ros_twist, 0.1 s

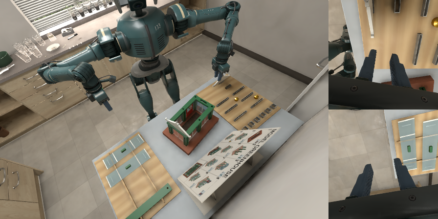R 370 -330 1093, 0 0 -100, 97 26 0, 40. L 345 334 937, 0 0 -100, 100 -3 0, 26. Base. Camera 914 -176 1641, -57 12 -81, 38 91 -13

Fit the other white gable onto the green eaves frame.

right_twist: {linear: {x: 0.000, y: 0.000, z: 0.000}, angular: {x: 0.00, y: 0.00, z: 0.00}}
right_gripper: {position: 0.040}
left_twist: {linear: {x: -0.105, y: 0.178, z: -0.061}, angular: {x: -0.02, y: -0.01, z: 0.54}}
left_gripper: {position: 0.026}
cmd_vel: {linear: {x: 0.000, y: 0.000}, angular: {z: 0.00}}
